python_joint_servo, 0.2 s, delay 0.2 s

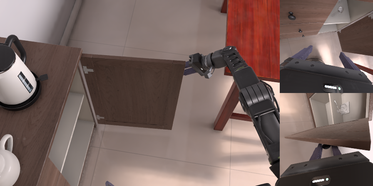R joints 21 82 -40 38 85 64 -28, 725 -355 660, 55 55 -63, 41 48 77, 34. L joints 47 7 31 146 -83 7 -99, 415 243 785, 42 -13 -90, 31 -91 27, 110. Torso joints 476. Camera 158 254 1883, 41 -29 -87, -58 -82 0
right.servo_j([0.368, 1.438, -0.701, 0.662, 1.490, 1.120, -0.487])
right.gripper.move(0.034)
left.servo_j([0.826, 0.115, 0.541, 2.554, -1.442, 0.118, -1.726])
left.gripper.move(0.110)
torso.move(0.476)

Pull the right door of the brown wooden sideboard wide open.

right.servo_j([0.391, 1.467, -0.706, 0.587, 1.482, 1.119, -0.453])
right.gripper.move(0.000)
